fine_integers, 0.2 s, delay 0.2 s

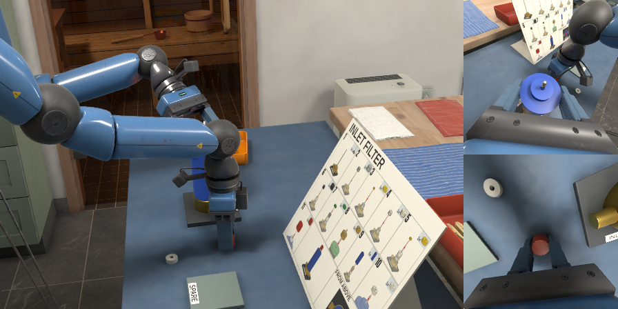R 553 -12 15, 0 0 -100, 14 99 0, 32. L 527 138 174, 49 -62 -62, -78 -63 0, 72. Base. Camera 527 -1035 695, 4 90 -43, 100 -7 -5
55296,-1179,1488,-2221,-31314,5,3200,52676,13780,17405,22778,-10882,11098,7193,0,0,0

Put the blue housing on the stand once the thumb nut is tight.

55497,-1434,2355,-1948,-31329,7,2757,52737,13784,17341,22777,-10888,11110,8994,1,6,3
